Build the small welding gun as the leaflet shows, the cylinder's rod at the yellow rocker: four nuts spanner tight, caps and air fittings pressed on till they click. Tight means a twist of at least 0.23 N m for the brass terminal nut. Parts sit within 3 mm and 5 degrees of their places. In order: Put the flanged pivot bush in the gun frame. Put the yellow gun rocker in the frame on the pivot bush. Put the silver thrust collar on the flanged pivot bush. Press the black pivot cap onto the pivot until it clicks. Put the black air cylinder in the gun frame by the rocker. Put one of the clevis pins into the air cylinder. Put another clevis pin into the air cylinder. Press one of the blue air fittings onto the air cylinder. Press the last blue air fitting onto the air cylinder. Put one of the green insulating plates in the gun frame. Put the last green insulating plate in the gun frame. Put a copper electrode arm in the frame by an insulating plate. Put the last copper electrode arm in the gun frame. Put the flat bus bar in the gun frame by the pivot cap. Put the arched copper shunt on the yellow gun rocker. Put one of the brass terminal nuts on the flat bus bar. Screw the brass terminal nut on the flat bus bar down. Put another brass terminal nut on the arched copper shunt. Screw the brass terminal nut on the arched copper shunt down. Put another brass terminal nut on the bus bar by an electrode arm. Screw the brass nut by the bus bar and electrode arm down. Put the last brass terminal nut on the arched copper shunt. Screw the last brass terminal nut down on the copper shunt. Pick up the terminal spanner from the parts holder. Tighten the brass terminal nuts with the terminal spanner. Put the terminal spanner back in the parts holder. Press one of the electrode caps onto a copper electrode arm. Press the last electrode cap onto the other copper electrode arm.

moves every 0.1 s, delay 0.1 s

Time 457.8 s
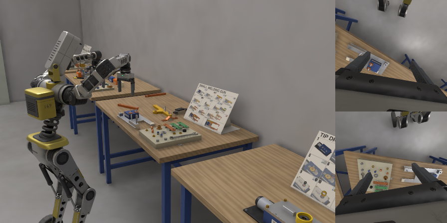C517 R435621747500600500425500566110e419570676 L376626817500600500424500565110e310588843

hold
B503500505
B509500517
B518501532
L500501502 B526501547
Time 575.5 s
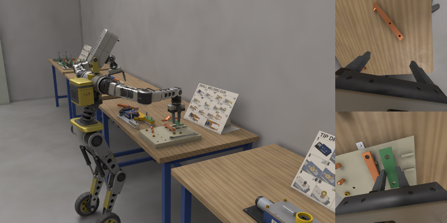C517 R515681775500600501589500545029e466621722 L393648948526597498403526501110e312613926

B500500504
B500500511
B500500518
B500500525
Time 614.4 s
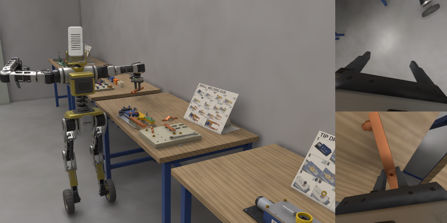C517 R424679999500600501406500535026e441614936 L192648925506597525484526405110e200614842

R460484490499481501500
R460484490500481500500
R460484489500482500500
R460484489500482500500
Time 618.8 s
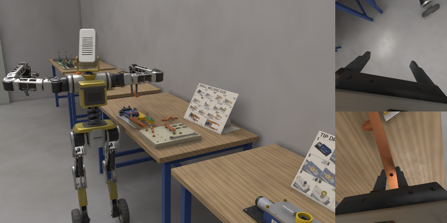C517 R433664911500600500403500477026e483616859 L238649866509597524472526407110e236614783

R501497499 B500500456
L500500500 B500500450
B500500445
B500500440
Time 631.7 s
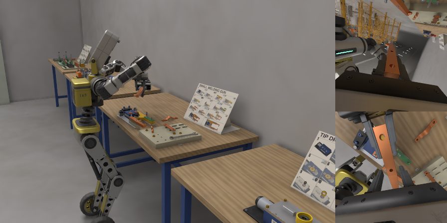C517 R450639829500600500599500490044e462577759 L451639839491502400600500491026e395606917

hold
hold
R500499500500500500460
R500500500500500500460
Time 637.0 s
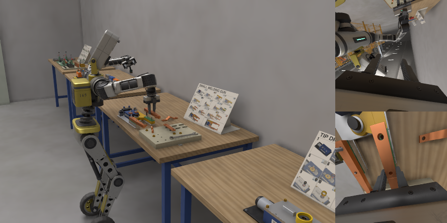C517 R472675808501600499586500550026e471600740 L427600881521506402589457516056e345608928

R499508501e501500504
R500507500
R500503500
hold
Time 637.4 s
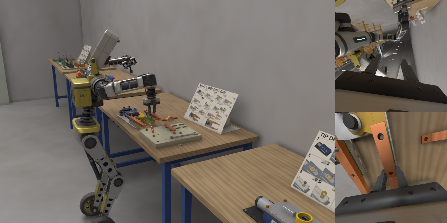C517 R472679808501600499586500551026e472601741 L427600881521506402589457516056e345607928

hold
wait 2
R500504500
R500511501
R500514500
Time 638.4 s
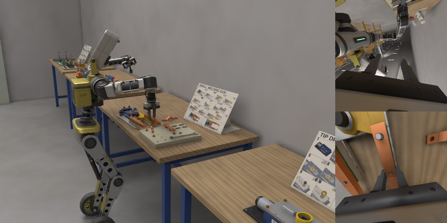C517 R472686809501600499586499551026e473604742 L427600881521506402589457516056e345607928

R500499500
R500500500500500500512
hold
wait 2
R499498500
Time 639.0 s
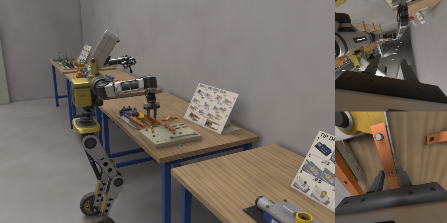C517 R472686809501600499586499551038e473604743 L427600881521506402589457516056e345607928

R499485499
R502472497
R511474486
R521483474500501501500
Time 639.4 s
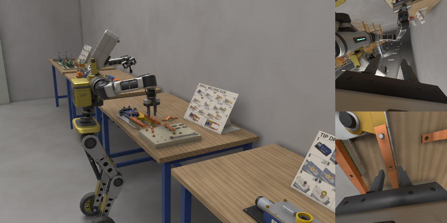C517 R474677806502600499586499551038e471600738 L427600881521506402589457516056e345607928

R527492465e490499466
R530499460500501500500e489502466
R531502460500502500500e489506468
R531503460500502500500e488507470
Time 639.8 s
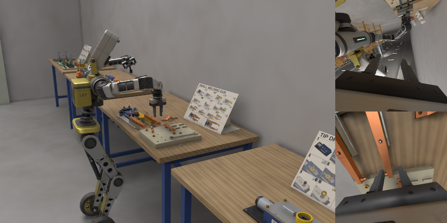C517 R487676789501600499587500549038e467602723 L427600881521506402589457516056e345607928

R532504460500502500500e488509473
R531505460e490508479
R527506464500501500500
R523506471
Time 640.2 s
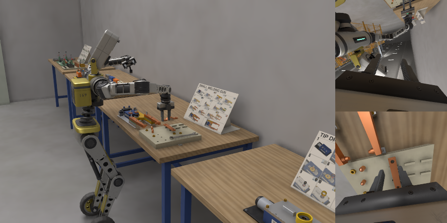C517 R500678772500600500588500547038e462605713 L427600881521506402589457516056e345607928

R514504483500501500500
hold
hold
hold
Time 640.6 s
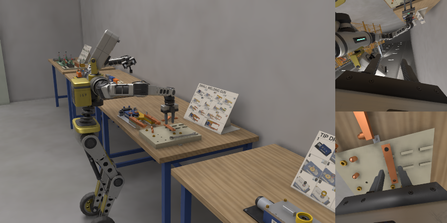C517 R504679768500600500589500546038e461607712 L427600881521506402589457516056e345607928

R500500500
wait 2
R500507500
R500515500
R500518500
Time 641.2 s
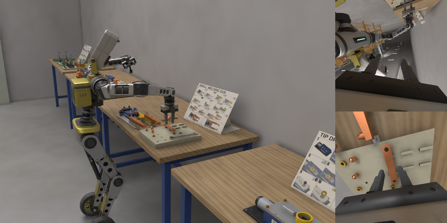C517 R504681768500600500589500546038e462608712 L427600881521506402589457516056e345607928

R500517500
R500510500
hold
hold
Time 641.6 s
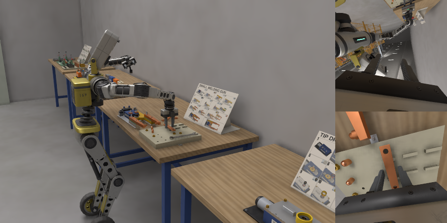C517 R504687768500600500589500546038e462609713 L427600881521506402589457516056e345607928

R500500500500500500462
hold
hold
hold
hold
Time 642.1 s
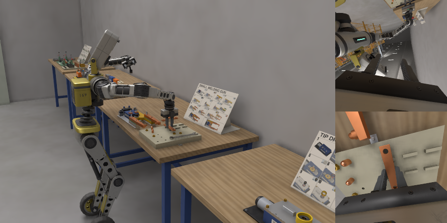C517 R504687768500600500589500546023e462609713 L427600881521506402589457516056e345607928

hold
R498484501
R494470504500501500500
R481473515501503500500e497487499
R467484527500504500500
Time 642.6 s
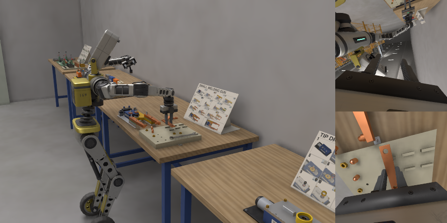C517 R500678771500600501590500544023e461606712 L427600881521506402589457516056e345607928

R460491532500504500500
R459495533500505500500
R458497533500505500500
R458497533500505501500e510490523
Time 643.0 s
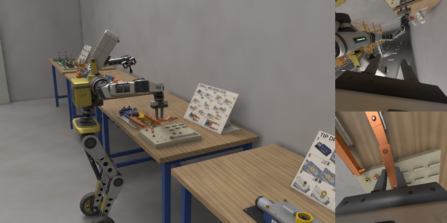C517 R481675785501600500593499538023e464603717 L427600881521506402589457516056e345607928

R458496533501505501500e510489526
R458496534501505500500e510488530
R458496533500505500500
R459496533500505501500
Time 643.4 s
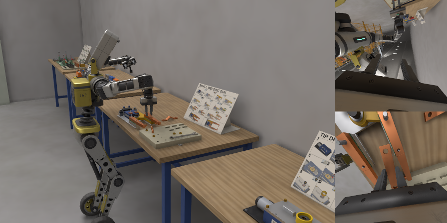C517 R460674802501600500596499530023e468597731 L427600881521506402589457516056e345608928

R459496533501505501500
R458496533501505500500
R458496533500505500500
R459497532500505500500e498491551
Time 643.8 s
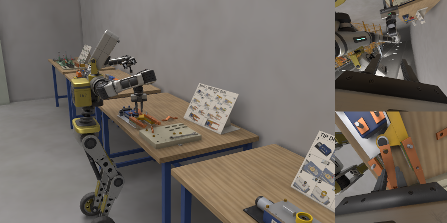C517 R444672815501600500597499523023e471594752 L427600881521506402589457516056e345608928

R467500527500504500500e495492544
R476503520500503501500
R486502512
R494501504
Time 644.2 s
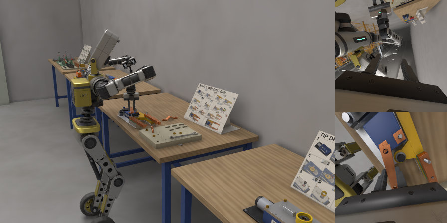C517 R433673824500600500598500519023e469592767 L427600881521506402589457516056e345608928

R499500501501500500500
hold
hold
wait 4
R500506500
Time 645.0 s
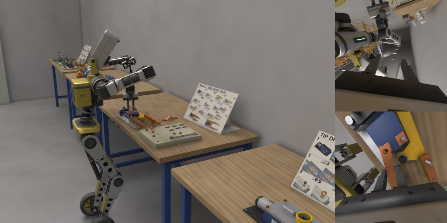C517 R432673824500600501598500519023e469592767 L427600881521506402589457516056e345608928

R500512500
R500513500
R499512500
R499512500
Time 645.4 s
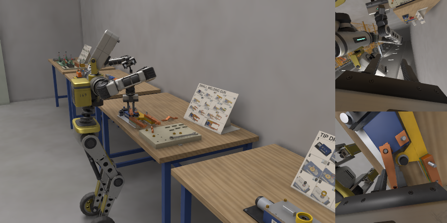C517 R432678824500600501598500519023e470596769 L427600881521506402589457516056e345608928

R500510500
R500506500
hold
hold
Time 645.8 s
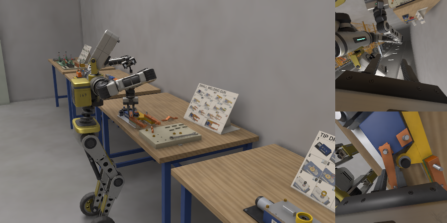C517 R432682824500600501598500519023e470597770 L427600881521506402589457516056e345608928

R500501500500500500511
hold
hold
hold
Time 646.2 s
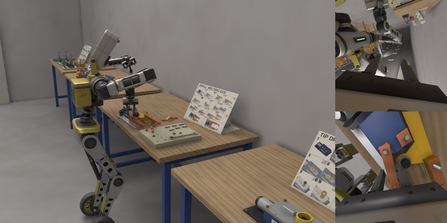C517 R432682824500600500598500519034e470597770 L427600881521506402589457516056e345608928

R502492501500501500500
R505479501500502500500
R513475503500506500500
R525481506500513500500
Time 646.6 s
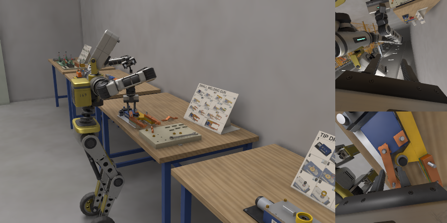C517 R435675825500600501599500514034e470594767 L427600881521506402589457516056e345608928

R534489509499517500500
R536493510500517500500
R536496509500517500506e500499495
R536498508500517500500
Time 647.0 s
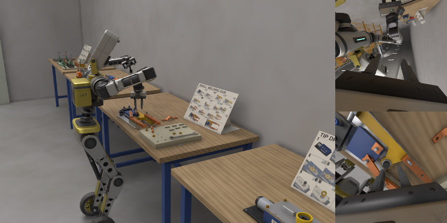C517 R450671829500600500599500488036e470594763 L427600881521506402589457516056e345608928

R536499509500517499500
R536501510500518499500
R536504509500518500500
R536507509500517500500
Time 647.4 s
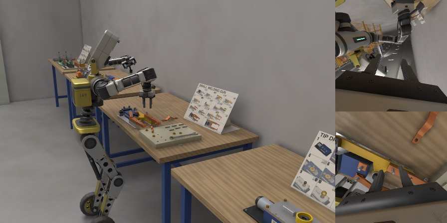C517 R469672833500600500591500458040e471596764 L427600881521506402589457516056e345608928

R536510509500517499500
R536513509500517499500
R536514510500517500500
R536515509500518500500
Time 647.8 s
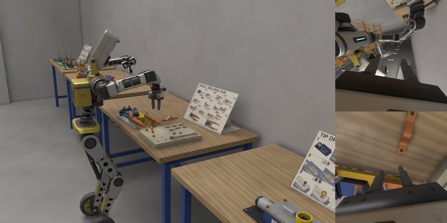C517 R483677837500600500579500439040e471602769 L427600881521506402589457516056e345608928

R536515509500518499500
R536515509500517499500
R534515509501516499500
R532514509501515499500
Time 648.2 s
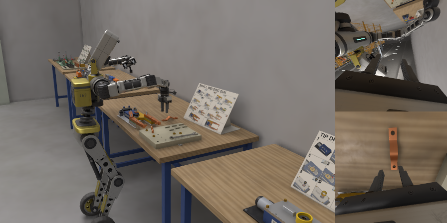C517 R498684841500600500560500420040e470610777 L427600881521506402589457516056e345608928

R524510507500511499500
R510504504500505500500
R502500501
hold
